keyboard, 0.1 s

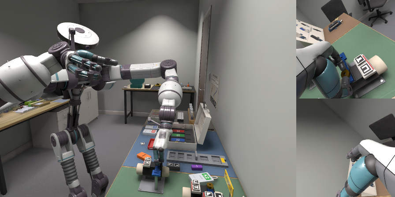R -136 33 604, 97 18 -15, -18 13 -98, 119, tips 21 -14 152, 30 130 154, 6 130 155. L 59 524 845, 1 100 0, 23 0 97, 9, tips 25 -37 133, 26 -76 136, 9 -56 78. Base. Camera 626, 0 22 97, 100 0 0

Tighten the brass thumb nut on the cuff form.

L> e5 x9
